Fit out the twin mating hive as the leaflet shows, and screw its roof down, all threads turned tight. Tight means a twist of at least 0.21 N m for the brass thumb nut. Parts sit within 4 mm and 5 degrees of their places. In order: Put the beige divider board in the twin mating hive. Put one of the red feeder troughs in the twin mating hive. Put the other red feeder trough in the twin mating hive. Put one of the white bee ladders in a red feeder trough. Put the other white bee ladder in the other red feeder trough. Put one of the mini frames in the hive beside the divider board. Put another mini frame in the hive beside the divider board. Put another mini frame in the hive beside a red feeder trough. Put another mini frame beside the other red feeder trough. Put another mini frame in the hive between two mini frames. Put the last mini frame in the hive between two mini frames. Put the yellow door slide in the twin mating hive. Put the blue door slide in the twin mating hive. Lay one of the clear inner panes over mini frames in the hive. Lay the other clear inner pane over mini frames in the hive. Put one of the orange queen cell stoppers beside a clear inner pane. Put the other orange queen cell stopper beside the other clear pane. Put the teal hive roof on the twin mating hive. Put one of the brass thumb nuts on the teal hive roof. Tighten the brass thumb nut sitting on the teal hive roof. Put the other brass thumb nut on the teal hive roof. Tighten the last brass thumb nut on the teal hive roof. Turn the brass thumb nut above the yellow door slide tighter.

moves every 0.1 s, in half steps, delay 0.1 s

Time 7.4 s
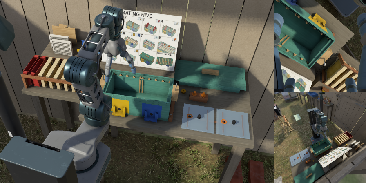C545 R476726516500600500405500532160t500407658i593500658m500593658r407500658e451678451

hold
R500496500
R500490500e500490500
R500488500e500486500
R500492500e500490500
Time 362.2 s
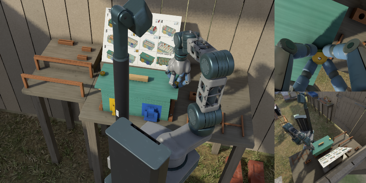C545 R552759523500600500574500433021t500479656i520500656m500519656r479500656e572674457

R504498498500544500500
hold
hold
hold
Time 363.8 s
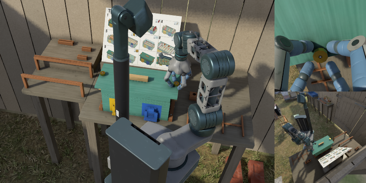C545 R552758523500600500591500542040t500470658i530500657m500529657r470500657e573674457

R500500500500390500500
R500500500500390500500
R500500500500388500500
R500500500500388500500
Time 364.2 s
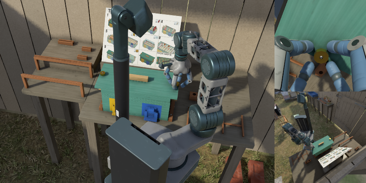C545 R552758523500600500531500595040t500470658i530500657m500530657r470500657e573674457

R500500500500388500500
R500500500500388500500
R500500500500390500500
R500500500500390500500
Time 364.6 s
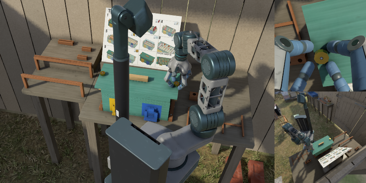C545 R552758523500600500451500587040t500470658i530500657m500530657r470500657e573674457

R500500500500388500500
R500500500500388500500
R500500500500388500500
R500500500500390500500
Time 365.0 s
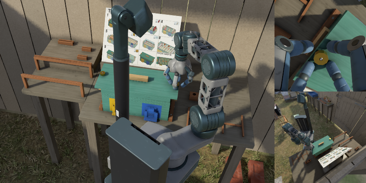C545 R552758523500600500403500524041t500470658i530500657m500530657r470500657e573674457

R500500500500390500500
R500500500500388500500
R500500500500388500500
R500500500500392500500
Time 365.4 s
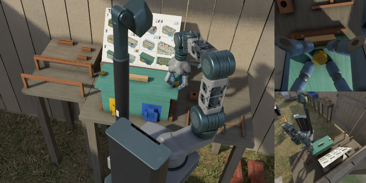C545 R552758523500600499416499445041t500470658i530500657m500530657r470500657e573674457

R500500500500406500500
R500498500502426501500
R492500504502456501500
R485500504t500502499r503500500
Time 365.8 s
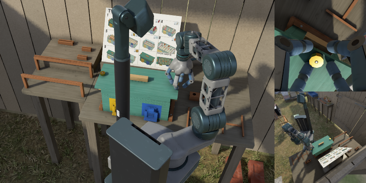C545 R555758522500600499461499408042t500469658i530500657m500530657r467500658e574674457

R482500504502492501500r505500500
hold
R490502503
Rt500506500i495500500m500495500r506500500
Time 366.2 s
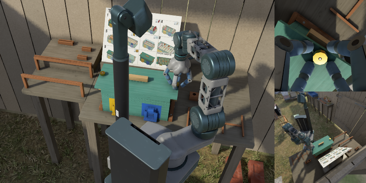C545 R552758523500600499466500406040t500470657i530500657m500530657r471500658e573674457

R504502498t500510500m500490500r506500500
R503502500t500505500i495500500m500496500r506500500
R503504500500502500500t500504500i495500500m500495500r506500500
R503504500500506500500i495500500m500501500
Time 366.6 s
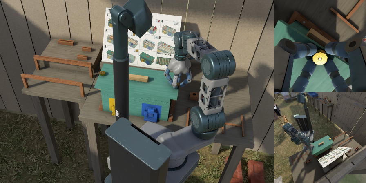C545 R552758523500600500466500406027t500478657i525500657m500524657r476500658e573674457

R503504500500524500500t500503499i495500498m500494498r506500498
R503504500498548499500t500509495i487500493m500484492r516500492
R503504500498578499500t500514492i480500488m500477488r523500487
R502502501498602499500t500512494i484500491m500481490r521500489
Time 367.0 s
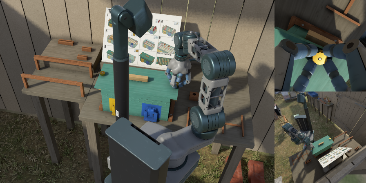C545 R552758523499600500445499417022t500480656i519500656m500521657r478500657e573674457

R502502501500612497500m500480490
R503502502500614497500t500513493i482500490m500478488r522500488
R504500501500616500500
R504500501500616500500
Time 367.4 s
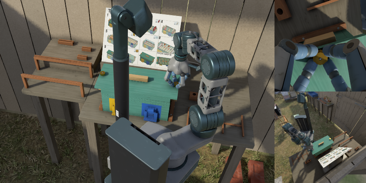C545 R552759523500600500402500482021t500481656i519500656m500521657r479500657e573674457

R503500502498616499500i481500489
R503500502498616499500t500513493i480500489m500477487r523500487e504502505
R506500502500616500500t500514493
R506500502500616500500i479500488m500477487r523500487
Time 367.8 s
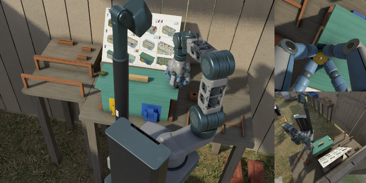C545 R552759523500600500420500560021t500481656i520500656m500521656r479500656e573674457

R506500502498616499500m500476487r524500487
R506500502500616500500
R506500502500616500500
R506500502500616500500
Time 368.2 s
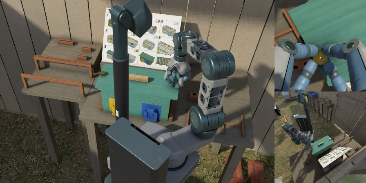C545 R552759523500600500491500600021t500481656i520500656m500521656r480500656e573674457

R506500502500616500500
R507500500500616500500
R507500500500616500500
R507500500500616500500
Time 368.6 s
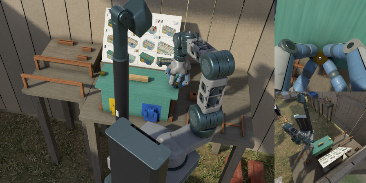C545 R552759523500600500567500575020t500480656i521500656m500519656r479500657e573674457

R501500498500616500500m501482490r524500487
R502500501500618500500t500517492i477499487m501481489r521499488
R503500502500618500500
R504500505500618500500t500518491i476499487m501480489r519499489
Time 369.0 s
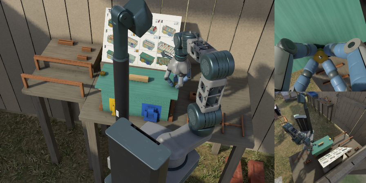C545 R552759523500600500600500501021t500479657i522500656m500519656r481500656e572674456

R503500502500616500500t500517491i476499486m501482489r521499488e503500502
R502502504501614498500t500518491i478498487m501482490r522498488
R504502501501598498500t500518491i479498488m502480489r522498488
R502500501500578500500t500519490i478498487m501479488r526498485
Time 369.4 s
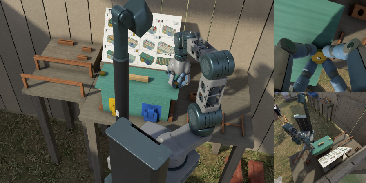C545 R552759523500600500570500429021t500478657i519500655m500518655r479500657e572674457

R502500504500546500500i477498487m501480489r526498485
Ri477498487m501478488r526498485
Ri478497487m501477487r527497484
Ri478497487m501477487r527497484
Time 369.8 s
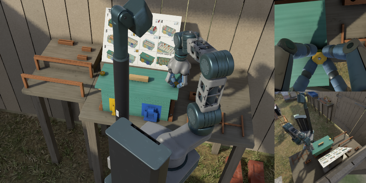C545 R552759523500600499549500413021t500479656i519500655m500519656r479500657e572674457

Rt500515493i483498491m501482491r521498489
Rt500505498i494499497m500494497r507499497
Rt500499500i501500500m500501500r499500500
Rt500497500i503500500m500503500r497500500
Rt500495500i505500500m500505500r496500500
R500502500t500494500i508500501m500508501r494500500
